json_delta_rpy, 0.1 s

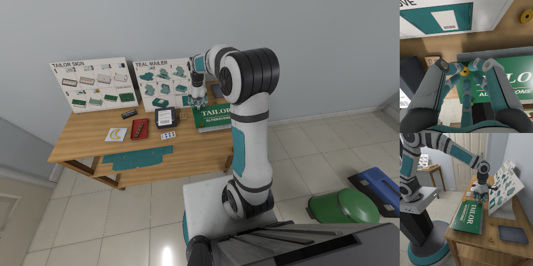R 618 62 887, 0 -1 -100, -87 -49 1, 28, tips 0 -22 146, 21 -9 146, 14 18 146, -11 19 147, -21 -5 147. Base. Head -11 55. Camera 13 173 1468, 56 -11 -82, -20 -98 0

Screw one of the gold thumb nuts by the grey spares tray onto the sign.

{"arm": {"position": {"x": 3.8, "y": -7.2, "z": 0.8}, "rotation": {"roll": 0.0, "pitch": -0.1, "yaw": 10.1}, "grip": 0.29, "thumb": {"thumb_x": 0.0, "thumb_y": -1.1, "thumb_z": 0.2}, "index": {"index_x": 1.9, "index_y": -0.5, "index_z": -0.1}, "middle": {"middle_x": 1.2, "middle_y": 1.5, "middle_z": 0.1}, "ring": {"ring_x": -1.5, "ring_y": 1.5, "ring_z": 0.1}, "little": {"little_x": -1.5, "little_y": 0.0, "little_z": -0.4}}}
